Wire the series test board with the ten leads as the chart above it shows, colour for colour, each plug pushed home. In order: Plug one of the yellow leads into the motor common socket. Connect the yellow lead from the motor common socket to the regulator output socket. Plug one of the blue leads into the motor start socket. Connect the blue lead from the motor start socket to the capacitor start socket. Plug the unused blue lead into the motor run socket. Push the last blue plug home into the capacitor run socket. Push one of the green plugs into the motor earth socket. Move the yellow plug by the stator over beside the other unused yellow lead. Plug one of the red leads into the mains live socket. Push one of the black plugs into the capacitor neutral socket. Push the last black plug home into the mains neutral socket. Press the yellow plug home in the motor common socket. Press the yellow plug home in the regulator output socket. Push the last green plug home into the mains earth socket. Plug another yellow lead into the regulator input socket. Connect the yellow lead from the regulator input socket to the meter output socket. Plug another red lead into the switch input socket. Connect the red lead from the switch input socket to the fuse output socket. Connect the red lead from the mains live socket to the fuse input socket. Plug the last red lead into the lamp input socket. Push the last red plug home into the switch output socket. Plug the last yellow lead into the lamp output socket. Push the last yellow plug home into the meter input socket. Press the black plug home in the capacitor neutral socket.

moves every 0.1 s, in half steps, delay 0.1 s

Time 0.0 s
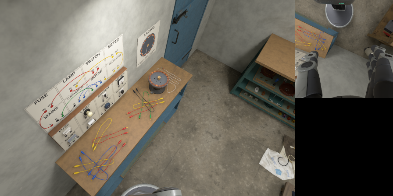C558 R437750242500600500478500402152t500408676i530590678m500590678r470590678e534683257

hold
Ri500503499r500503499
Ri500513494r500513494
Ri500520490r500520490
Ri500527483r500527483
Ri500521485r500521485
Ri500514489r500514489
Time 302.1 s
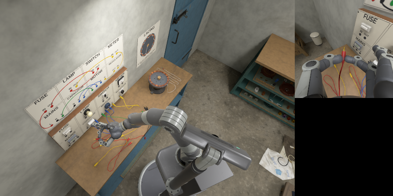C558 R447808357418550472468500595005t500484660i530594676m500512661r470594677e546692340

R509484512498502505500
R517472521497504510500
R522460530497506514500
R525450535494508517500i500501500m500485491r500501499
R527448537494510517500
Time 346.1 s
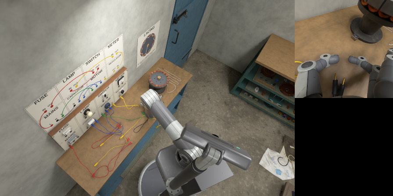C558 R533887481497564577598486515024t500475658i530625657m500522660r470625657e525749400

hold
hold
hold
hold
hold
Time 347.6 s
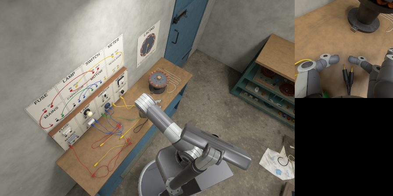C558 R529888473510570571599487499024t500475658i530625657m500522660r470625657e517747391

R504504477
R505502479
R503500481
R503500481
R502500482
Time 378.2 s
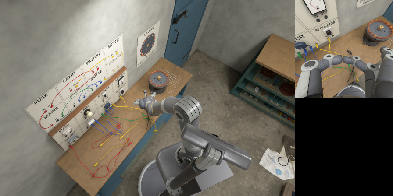C558 R513819439472572564594506534000t500484657i530617663m500507659r470618663e562687350

R436500420489488500500t500505500
R436502420493488498500t500501500
R434502420497488499500t500501499i500497503m500496498r500499501
R436502420500490500500i500493506r500496503
R438502419503490503500i500493506r500495504
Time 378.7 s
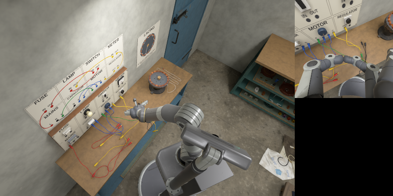C558 R495819416466577554589509544000t500487658i530624657m500508660r470624658e561685340

R438502419507490506500t500502499i500494505r500496503
R438504419511490506500i500494504r500494505
R438504419516490509500i500496503r500493505
R441502420520492512500i500497502r500495504
R442502424520492514500i500497502r500498501
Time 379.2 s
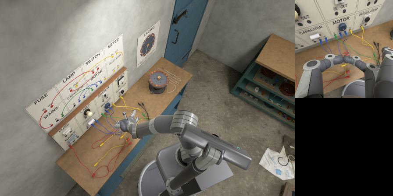C558 R478820393458570557585509553000t500487658i530614666m500507660r470615665e555687332

R442502424518492514500r500498501
R442504424513492510500r500499501
R440504423506490504500r500498501
R438504423500488500500t500501499
R438506430497488497500r500499500
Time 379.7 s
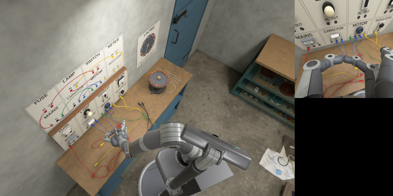C558 R462821372447558562579509560000t500487658i530611667m500507660r470612667e543693321

R438514441495490498500
R438524456495490498500m500498499e464524480
R437532467495490498500
R440538472493490498500
R439540477490490502500
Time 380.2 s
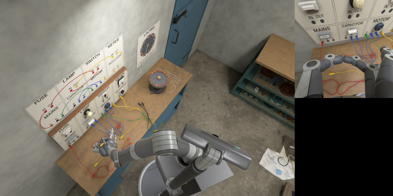C558 R444826356443562555574509567000t500487658i530611667m500507660r470611667e535699315

R440538478488490507500
R441540482485490510500
R448540488481490512500t500501499
R452540499482492514500
R459542510480494514500
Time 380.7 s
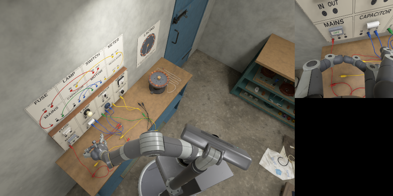C558 R428838350435564542567521571000t500487658i530611667m500507660r470611667e522708318

R465544516480494514500
R468542521485494512500
R468542521488496509500
R465544520491498506500
R466542522
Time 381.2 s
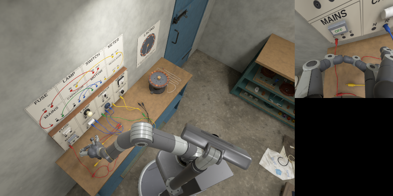C558 R417850354427562530561539569000t500487658i530611668m500507660r470611667e511719333

R468536523499498503500
R470530522
R471522524
R470514522
R474510521
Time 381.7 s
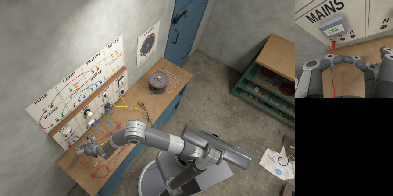C558 R407859359426561529560541569000t500487658i530611668m500507660r470611667e504730339

R479510517e492516501
R485506512e493512498
R490502508e496508501
Re499504503
R500502500
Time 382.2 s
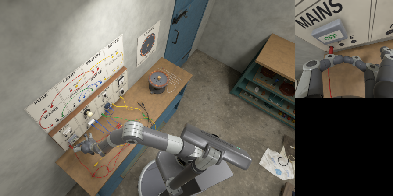C558 R402862364426561529560541569000t500487658i530611668m500507660r470611667e502734340

hold
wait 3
Rt500500499i500501499m500500499r500501499
Rt500496500i500507495m500506500r500507495
Rt500492500i500512491m500512500r500511492
Rt500492500i500512491m500512500r500510493
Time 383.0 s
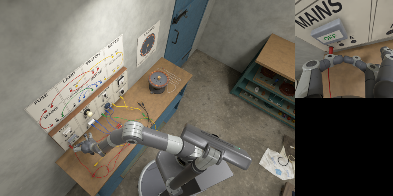C558 R402862364426561528560541569000t500486658i530613666m500508660r470613666e502734340

Rr500508494
Rm500503500
Rt500499500
hold
R502500499
R504500499
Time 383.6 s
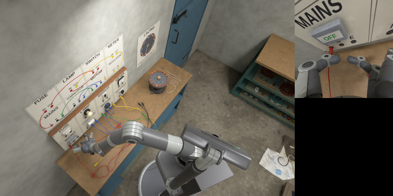C558 R402862364426561528560541569018t500478657i530625657m500520660r470625657e502734340

R507498495
R512496493
R520492486
R530486478
R543482472505498496500
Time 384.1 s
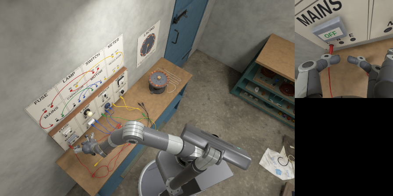C558 R404861362426561528560541569019t500478658i530625657m500520660r470625657e503732340

R555480470510496492500
R562478471517494489500
R567476474524492484500
R570480487526488483500
R571486506524484484500
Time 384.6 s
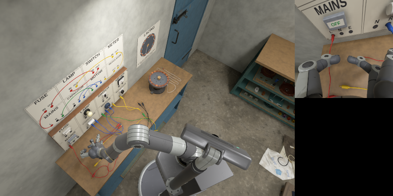C558 R420856354429563532559527576019t500478658i530625657m500520660r470625657e509722329

R572494536519480488500e520472514
R573498561513478495500e517478554
R573502572508478499500e516486580
R573506577504482500500e516492586
R573504577501488502500e515496582
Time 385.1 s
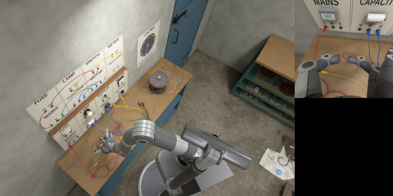C558 R440854365429563530545509589019t500478658i530625657m500520660r470625657e515715337

R575504576e516498573
R576504578501500504500e516502567
R574506578501504504500e517506564
R573506577501504504500e516508563
R573504577501504504500e519508564
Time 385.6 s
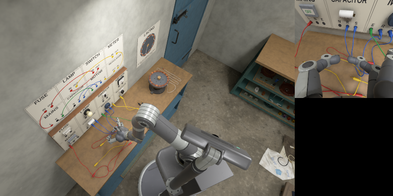C558 R460855386426561527541509591019t500478658i530625657m500520660r470625657e519715357

R573504577501504502500e522510562
R574504578501504502500e524510561
R575504576503504503500e523514560
R572504575507504502500e524514555
R572504575508504499500e522514551
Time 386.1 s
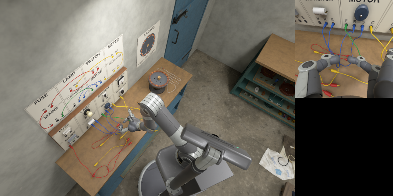C558 R481856408425559531544508590019t500478658i530625657m500520660r470625657e525717374

R573504577510506498500e523516547
R573504577512506497500e523518547
R573504577512506497500e525518546
R572504575510508498500e523518542
R572504575510514498500e520518535
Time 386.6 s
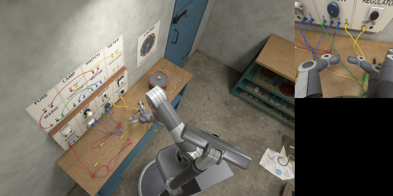C558 R501857430428557540548498588019t500478658i530625657m500520660r470625657e532722388

R571504571511522496500e517516528
R568504570511528496500e511514522
R562512566511530496500e502520521
R551524559509530494500e495532521
R537542550507526495500e488546524
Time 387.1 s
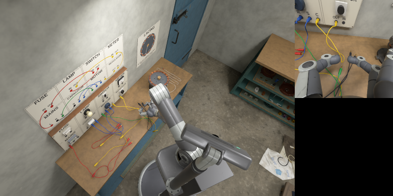C558 R520859450440554559564489576019t500478658i530625657m500520660r470625657e536727396

R524562538506522498500e485566532
R514574529502518499500e482574531
R507572523502514499500e482572524
R504558516502512499500
R504540509
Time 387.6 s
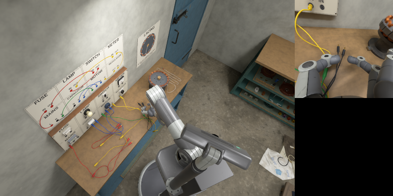C558 R527875461453552571577485562019t500478658i530625657m500520660r470625657e532744404

R501522504500504500500
R501508502
hold
hold
R496502506497500499500
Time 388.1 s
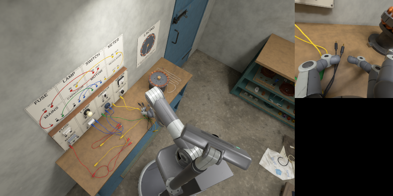C558 R527881463456552573579484559019t500478658i530625657m500520660r470625657e532750406

R492504514495500498500
R485506523492500497500
R479508530490500495500e489492487
R476512533488500496500e489492489
R476512533488502496500e493496492
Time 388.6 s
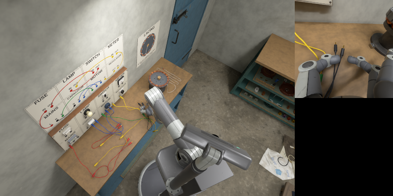C558 R524883468457557570579486560019t500478658i530625657m500520660r470625657e530748404

R483514528490502497500e494502496
R488518518495500498500
R493520509
R497516503
R500512500
